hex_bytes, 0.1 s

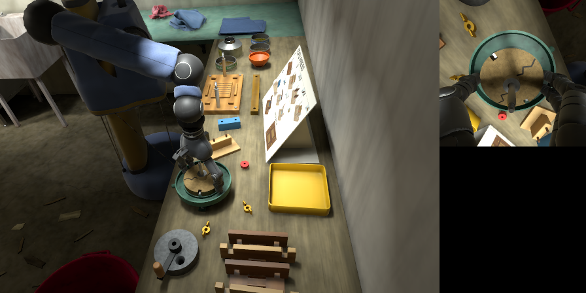R -121 711 651, 0 100 -1, -73 1 69, 118, tips 0 -74 177, 15 67 178, -15 67 178. Base. Camera 796, -6 67 74, 100 9 0

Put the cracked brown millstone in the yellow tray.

8008008008008008005838008EF7EC80075F7F98007657FA800800800
